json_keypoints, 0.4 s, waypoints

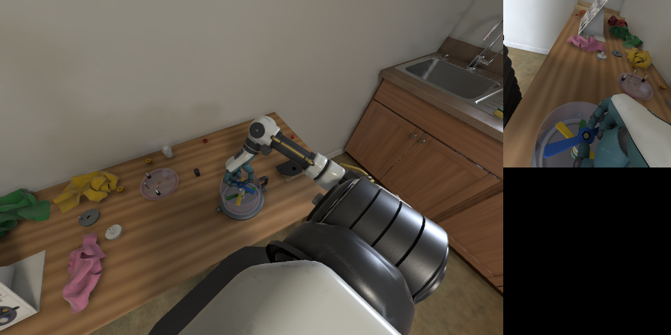R 338 -272 107, -33 18 -93, 53 85 -3, 11, tips 18 28 107, 17 64 108, 6 44 68, -10 42 60, -21 41 54. Base. Head -43 53. Camera 45 -56 690, 44 -41 -80, -68 -73 0
{"arm": {"points": [377.7, -293.0, 218.0, 329.9, -284.9, 107.2, 346.3, -258.6, 106.4], "thumb": [17.9, 27.9, 106.5], "index": [17.5, 63.9, 108.5], "middle": [6.1, 44.0, 67.5], "ring": [-10.3, 41.9, 59.8], "little": [-21.3, 40.6, 54.1]}, "base": [0.0, 0.0, 0.000], "head": [-0.751, 0.918]}

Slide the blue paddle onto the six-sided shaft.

{"arm": {"points": [377.6, -292.2, 214.9, 330.9, -282.5, 103.9, 345.4, -259.3, 103.2], "thumb": [17.0, 29.1, 105.7], "index": [17.8, 60.0, 107.1], "middle": [6.1, 43.9, 66.9], "ring": [-10.4, 41.9, 59.0], "little": [-20.8, 40.6, 54.1]}, "base": [-0.2, -0.1, 0.000], "head": [-0.749, 0.919]}
